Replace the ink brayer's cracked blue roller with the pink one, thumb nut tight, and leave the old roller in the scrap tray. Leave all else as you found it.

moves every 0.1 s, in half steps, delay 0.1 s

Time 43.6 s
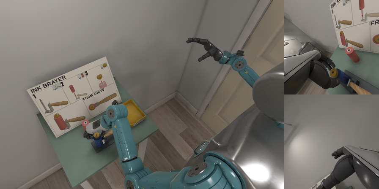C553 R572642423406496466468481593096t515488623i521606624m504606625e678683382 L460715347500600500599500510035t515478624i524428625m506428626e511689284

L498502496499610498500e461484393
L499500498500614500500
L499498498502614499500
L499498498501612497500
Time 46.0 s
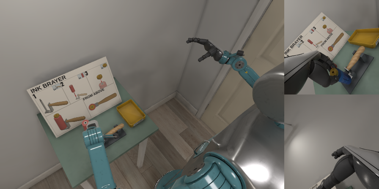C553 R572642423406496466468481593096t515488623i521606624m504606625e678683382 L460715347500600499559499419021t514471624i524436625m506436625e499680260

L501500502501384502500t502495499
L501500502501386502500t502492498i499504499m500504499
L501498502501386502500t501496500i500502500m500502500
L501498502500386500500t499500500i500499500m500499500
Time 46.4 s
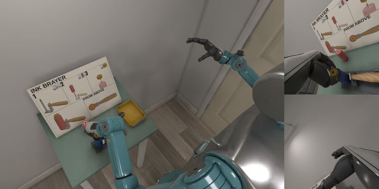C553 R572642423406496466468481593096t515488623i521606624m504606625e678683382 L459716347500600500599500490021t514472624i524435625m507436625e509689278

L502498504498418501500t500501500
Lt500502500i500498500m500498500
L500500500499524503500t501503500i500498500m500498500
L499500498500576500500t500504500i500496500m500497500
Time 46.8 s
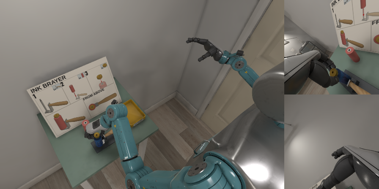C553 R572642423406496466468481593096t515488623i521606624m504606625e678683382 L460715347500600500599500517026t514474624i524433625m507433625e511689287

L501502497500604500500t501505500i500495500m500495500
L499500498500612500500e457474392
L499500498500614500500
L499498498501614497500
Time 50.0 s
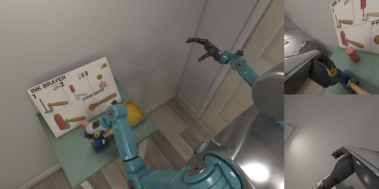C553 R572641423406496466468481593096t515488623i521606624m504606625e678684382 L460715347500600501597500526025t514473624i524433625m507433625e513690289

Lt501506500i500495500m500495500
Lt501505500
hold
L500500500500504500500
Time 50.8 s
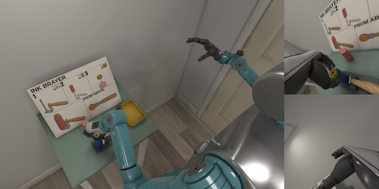C553 R572641423406496466468481593096t515488623i521606624m504606625e678683382 L460715347500600499597500474035t515479624i524428625m507428625e508689275

L500500500501612497500
L499498498501614497500
L498498496502614499500
L498498496502612499500
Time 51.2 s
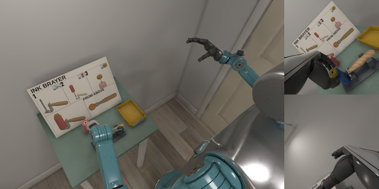C553 R572641423406496466468481593096t515488623i521606624m504606625e678683382 L460715347500600499546499411035t515479624i524428625m507428625e498679260

L497498499501612497500
L496498500501614497500t500498500i500502500m500502500
L496498502501614497500t500495500i500505500m500505500
L497498503501612497500
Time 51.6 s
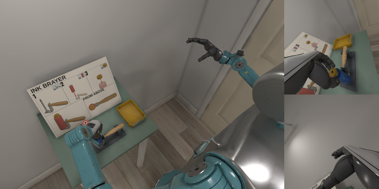C553 R572641423406496466468481593096t515488623i521606624m504606625e678684382 L459715346500600499464499407032t515477624i524430625m507430625e489670268

L497498503502612499500t500496500i500505500m500505500
L499500503500608500500t500497500i500504500m500504500
L500498500500572500500t500497500
L499496498498522501500t501491498i499505499m500505498
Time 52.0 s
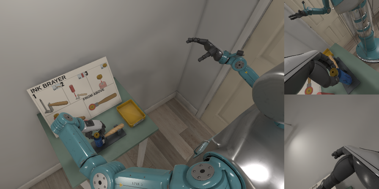C553 R572642423406496466468481593096t515488623i521606624m504606625e678684382 L459715347500600501412500453023t515473624i524434625m507435626e485661289

L501500497498462501500t503475492i498511496m499511495
L499500498498414501500t504466485i497517494m499516492
L501500497500392500500t504470488i498514495m499514494
L501500497502386499500t504472489i498515495m499515494
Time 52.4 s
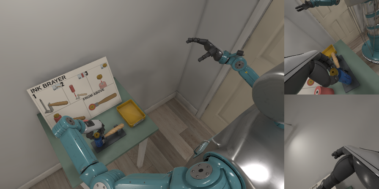C553 R572641423406496466468481593096t515488623i521606624m504606625e678683382 L459715347499600499445499417019t515470623i524436625m506436624e487668274

L502498499502388499500t503475491i498514496m499514495e530530407
L503500501503390501500t503479493i498511497m500511496
L503500501503392501500t502485496i498508498m500507498
L503500501502392499500t502490497i499505498m501505498
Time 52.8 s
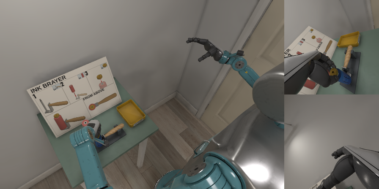C553 R572641423406496466468481593096t515488623i521606624m504606625e678683382 L460715346500600499523499403019t514471624i524436625m506437625e493674258

L501500502500390500500t502494498i499503499m500503499e546554517
L501500502501388502500t502496499i499502499m500502499
L501500502501386502500i499502500
L501500502501384502500t502492499i499504500m500504499
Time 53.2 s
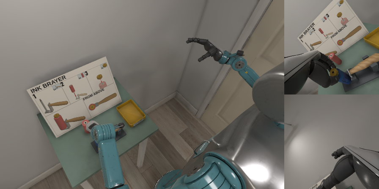C553 R572642423406496466468481593096t515488623i521606624m504606625e678683382 L460715346501600500586499450021t514472624i524436625m506436625e503685267

L502498504501384502500t501496500i500502500m500502500
L502498504499386503500t500500499i500500499m501500500
L502500504498420501500t500501499i500499499m500499499
L503500501498466501500t500502499i500498499m500498499
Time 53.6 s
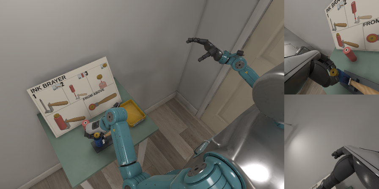C553 R572642423406496466468481593096t515488623i521606624m504606625e678683382 L460715347501600500598499522023t514473624i524435625m507434625e511689287

L502500499498522501500t500503500i500497500m500498500
L500500500500572500500t500504500i500496500m500497500e475496426
L499500498500598500500t501504500i500495500m500494500
L499500498500604500500t501503501i500496501
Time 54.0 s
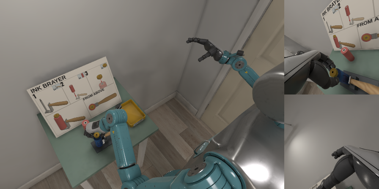C553 R572641423406496466468481593096t515488623i521606624m504606625e678683382 L460715347500600499598500482031t514476624i524431625m506431625e507688276

L499500498502606499500m500497500
L500500500502606499500
L499498498502606499500
L497498499501606497500
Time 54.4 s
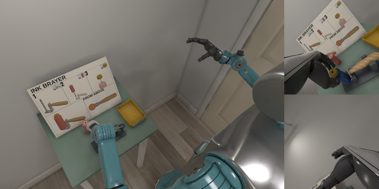C553 R572641423406496466468481593096t515488623i521606624m504606625e678683382 L460715347500600499556499417035t515478624i524428626m506427625e498679260

L496498500501604497500
L496498500502604499500t500498500i500502500m500501500
L496498500502606499500t500494500i500506500m500505500
L498498501501606497500i500506500
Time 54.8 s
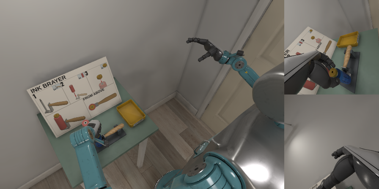C553 R572641423406496466468481593096t515488623i521606624m504606625e678683382 L459715346499600499482499402032t515476625i524430626m506429625e489670263

L499500503501606497500t500495500i500506500m500505500
L499500503500604500500t500497500m500505500
L498496501500574500500t501493498i499505498m500503499
L500496500t502479493i498511496m500508496
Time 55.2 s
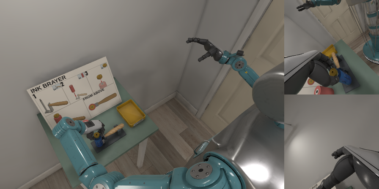C553 R572642423406496466468481593096t515488623i521606624m504606625e678683382 L459715347500600500423500436023t515472625i524435626m506434625e485664282

L499500498498476501500t503470489i498514495m499511495
L500500500498428501500t502474490i498512496
L502500499500402500500t503474490i498513496m499511496
L502500499501394502500t503477491m500511496
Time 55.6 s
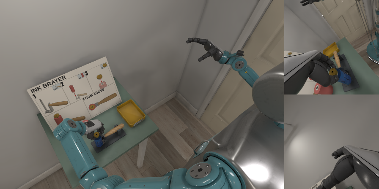C553 R572641423406496466468481593096t515488623i521606624m504606625e678683382 L459715347500600499455499411019t514469624i524436625m505434624e487668270

L502500499501394502500t503479493i498512497m500510497e527522419
L502500499503394501500t503482494i498511497m500509497
L500500500503394501500t503484495i498509498m500507498
L501500502502394499500t502488497i499507498m500505498e536544498
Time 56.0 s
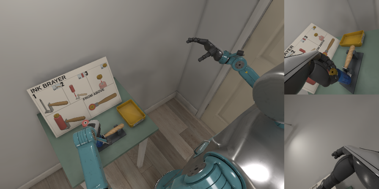C553 R572641423406496466468481593096t515488623i521606624m504606625e678683382 L460715346500600499531499405019t515469624i524436625m506434625e493672257

L501500502502394499500t501492498i499505499m501503499
L501500502501394502500t500494499i499505499m501502499
L501500502499394503500t500495499i499504499
L499500503498394501500
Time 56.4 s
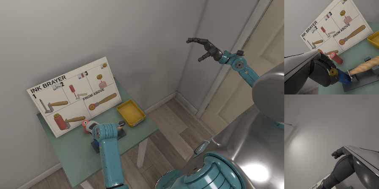C553 R572641423406496466468481593096t515488623i521606624m504606625e678684382 L460715347500600500589500455021t515471624i524436626m507434625e502684267

L499500503500394500500t500495499i499503499
L501500502498396501500m500501500
L503500501498426501500
L503500501498468501500t500494498
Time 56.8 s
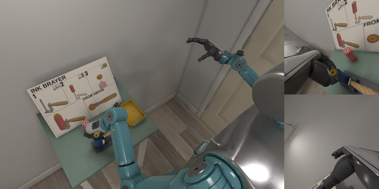C553 R572642423406496466468481593096t515488623i521606624m504606625e678684382 L460715347500600501597500523022t515471625i524435626m507434625e509688286

L502500499497492499500m500502499
Li500504499
Lt501492498i499505499m499504499
Lt501486496i499508498m499507498
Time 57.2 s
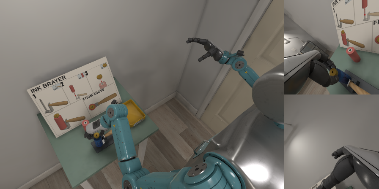C553 R572642423406496466468481593096t515488623i521606624m504606625e678684382 L460715347500600500596500526021t515471624i524435626m507434625e509688287

L500496500t502481494i498510497m499509497
L500488500t502483495m500508497
L500484500
L500484500t501485496
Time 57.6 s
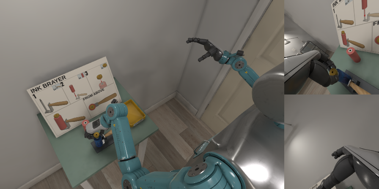C553 R572642423406496466468481593096t515488623i521606624m504606625e678684382 L460713347500600500597500526020t515470624i524436625m506434625e508687288

L500488500t501486497i499508498m500506498
Lt501488497
Lt501489497i499506498m500505498
Lt500492498i499505499m500503499
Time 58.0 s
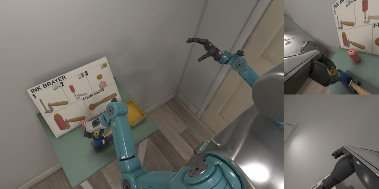C553 R572642423406496466468481593096t515488623i521606624m504606625e678684382 L460712347500600500597500526020t515470624i524436626m506434625e508687288

Lt500495498i499503499m500502499
L494498496500512500500t500496499m500501500
L482496488500526500500t500497499i500503499
L472494479502542499500t501494499i500504499m500502499e475490439
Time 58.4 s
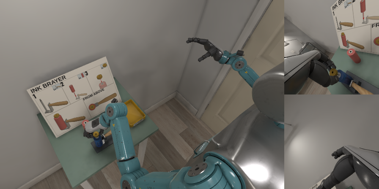C553 R572642423406496466468481593096t515488623i521606624m504606625e678684382 L458711346500600500599500517021t515471624i524436625m506434625e507687285

L466492471502554499500t501490497i499506498m500505498
L461490469502562499500t501488497
L461492469500564500500t501488497
L459498469500564500500t501486496i499507498m500506498
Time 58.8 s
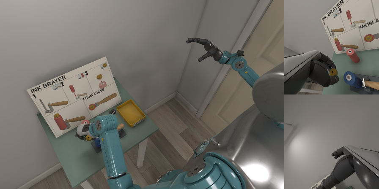C553 R572642423406496466468481593096t515488623i521606624m504606625e678683382 L450710340500600500596500474020t515470624i524436625m506434625e500683268

L459510469502564499500t502484496i499509498m500507498
L467542473502552499500
L477576481502536499500t502486496i498508498
L487598490502518499500t501488497i498507498m500506498
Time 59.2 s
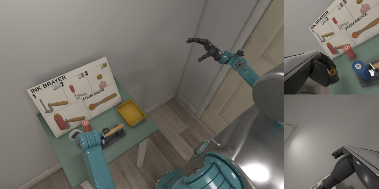C553 R572641423406496466468481593096t515488623i521606624m504606625e678683382 L443718334501600500580500439020t515470624i524436626m506434625e498678257

L497604497502506499500t501492498i499505499m500504499
L502592499t501494499i499504499m500503499
L502572499t501496499i499503499m500502499
L500550500t500497499i499503499m500502499
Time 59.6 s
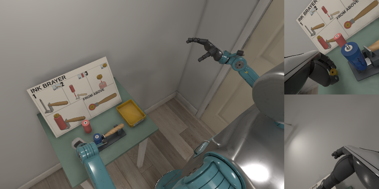C553 R572642423406496466468481593096t515488623i521606624m504606625e678683382 L442737334501600501578500437021t515471625i524436626m506434625e502683259

L500536500t500497499m500501499
L502522499i500502500
Lt500495499
L500502500t501491498i499505499m500503499
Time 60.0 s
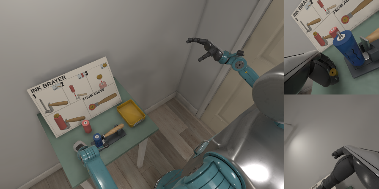C553 R572641423406496466468481593096t515488623i521606624m504606625e678683382 L443742334501600501578500437022t515472624i524436626m506434625e504684260

Lt501490497m500504499
Lt501492498
Lt500497499i500502499m500501499
Lt500501500i500499500m500499500
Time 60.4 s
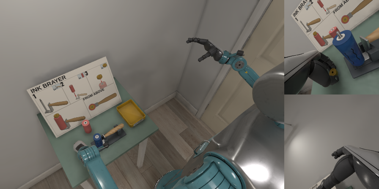C553 R572642423406496466468481593096t515488623i521606624m504606625e678683382 L443742334501600501578500437021t515471624i524436626m506434625e504684260

Lt500502500m500498500
Lt500502500i500498500m500498500
Lt500502500i500497500m500497500
Lt500504500i500495500m500496500
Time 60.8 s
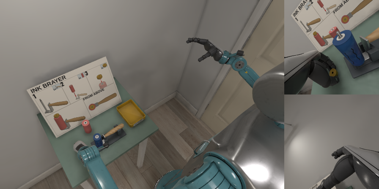C553 R572642423406496466468481593096t515488623i521606624m504606625e678683382 L443742334501600501578500437026t514474624i524434626m506432625e504684260

Lt500509500i500488500m500490500
Lt501512500i500484499m500488500
Li500484499m500491500
Li500494499m500497500
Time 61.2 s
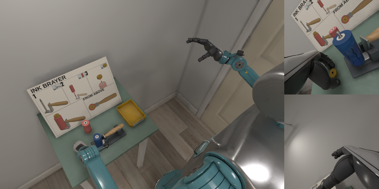C553 R572642423406496466468481593096t515488623i521606624m504606625e678683382 L443743334501600501578500437050t515484624i524419625m506420625e504684260

Li500501500
hold
hold
hold
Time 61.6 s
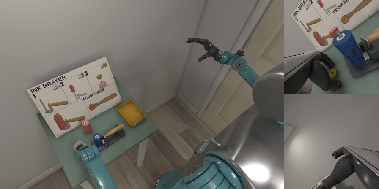C553 R572641423406496466468481593096t515488623i521606624m504606625e678683382 L443743334501600501578500437051t515486624i524420625m506420625e504684260

L500480500500498500500
L500452500502494499500
L500420500507488495500
L499396498510480492500
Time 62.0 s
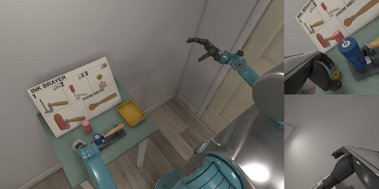C553 R572642423406496466468481593096t515488623i521606624m504606625e678683382 L443733334502600503581500441051t515486624i524420625m506420625e502683258

L505386502515470489500
L515388509521462489500
L533412521528452488500
L549444534532444489500
